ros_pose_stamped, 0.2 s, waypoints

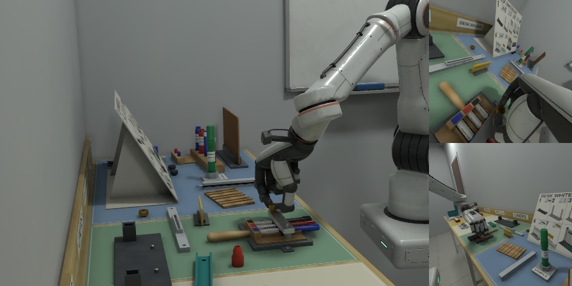R 477 186 41, 1 1 -100, 37 -93 0, 12, tips 26 42 155, 25 88 156, 9 63 98, -14 59 88, -31 58 80. Base. Camera 683 1458 483, -5 -98 -21, -100 6 -3
pose: {position: {x: 0.4770, y: 0.1856, z: 0.0414}, orientation: {x: -0.982, y: -0.189, z: -0.005, w: 0.002}}
gripper: {position: 0.0125}
thumb: {thumb_x: 0.0257, thumb_y: 0.0419, thumb_z: 0.1548}
index: {index_x: 0.0248, index_y: 0.0883, index_z: 0.1564}
middle: {middle_x: 0.0091, middle_y: 0.0630, middle_z: 0.0983}
ring: {ring_x: -0.0142, ring_y: 0.0594, ring_z: 0.0884}
little: {little_x: -0.0312, little_y: 0.0576, little_z: 0.0798}
base: {forward: 0.0000, left: 0.0000, turn_left: 0.000}

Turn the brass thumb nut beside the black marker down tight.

pose: {position: {x: 0.4769, y: 0.1855, z: 0.0412}, orientation: {x: -0.982, y: -0.189, z: -0.003, w: 0.002}}
gripper: {position: 0.0152}
thumb: {thumb_x: 0.0170, thumb_y: 0.0410, thumb_z: 0.1548}
index: {index_x: 0.0329, index_y: 0.0892, index_z: 0.1565}
middle: {middle_x: 0.0090, middle_y: 0.0631, middle_z: 0.0977}
ring: {ring_x: -0.0143, ring_y: 0.0594, ring_z: 0.0886}
little: {little_x: -0.0308, little_y: 0.0576, little_z: 0.0798}
base: {forward: 0.0000, left: -0.0001, turn_left: 0.000}
